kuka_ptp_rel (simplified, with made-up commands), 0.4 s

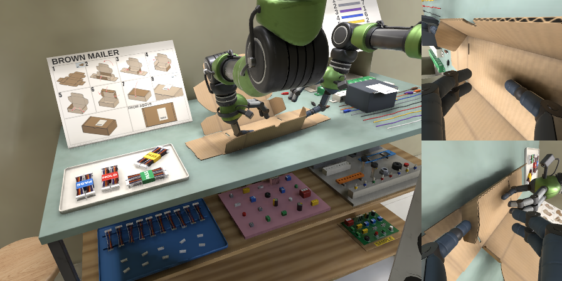R joints -4 -4 91 13 -84 -78, 451 -60 79, 12 79 -60, 9 59 80, 61, tips 0 -40 145, 12 38 146, -12 38 146. L joints -4 1 81 7 -79 -78, 476 82 35, 14 -72 -68, -10 67 -73, 49, tips 0 28 144, 12 -38 146, -12 -38 146. Torso joints 760. Base. Camera -290 479 443, 84 -27 -47, -34 -94 -8

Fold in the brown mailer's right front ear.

R: PTP_REL {A1 -7.35, A2 4.32, A3 -4.79, A4 -3.70, A5 -0.67, A6 -2.60}
R: GRIP(60.1)
L: PTP_REL {A1 -0.63, A2 0.05, A3 0.67, A4 -0.06, A5 -0.63, A6 0.72}
L: GRIP(92.3)
SET_base({forward 0.0, left 0.1, turn_left 0.04})
